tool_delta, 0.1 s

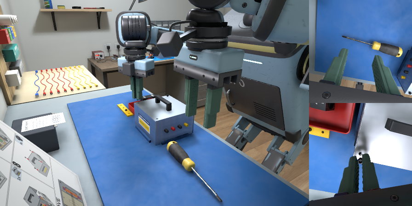R -60 240 612, 0 100 0, 83 0 -56, 8. L 81 166 321, 0 100 0, -49 0 87, 40. Base. Camera 365, 0 40 92, 100 1 0

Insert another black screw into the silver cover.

R503500509500500500492 L500500500 B500500500
